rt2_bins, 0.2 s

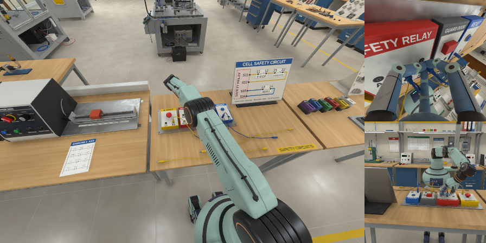R 580 33 71, -32 -57 -75, -38 -65 66, 2, tips 0 -5 142, 10 3 144, -11 3 144. Base. Camera 44 200 715, 58 -8 -81, -14 -99 0

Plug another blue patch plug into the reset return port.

0 128 130 124 128 128 128 255 128 128 128 127 128 128 128 128 128 128 128 128
